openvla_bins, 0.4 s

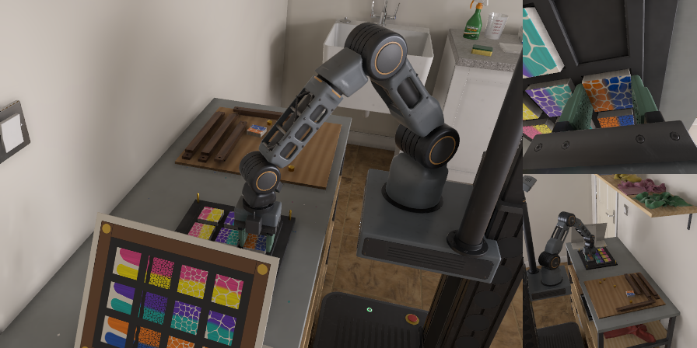R -11 154 1068, -4 84 54, 97 16 -18, 51. Base. Camera 737, 4 -84 -54

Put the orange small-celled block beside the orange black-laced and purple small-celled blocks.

128 128 128 128 128 128 179 128 128 128
